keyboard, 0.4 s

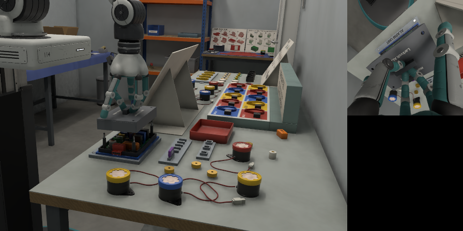R -115 243 918, 0 100 0, 97 0 -25, 12, tips 0 -14 146, 100 -33 140, 8 12 146, -8 12 146, -94 -31 144. Base. Camera 1168, 1 28 96, 100 -4 0

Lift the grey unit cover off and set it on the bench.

> a32 r38 s69 x12
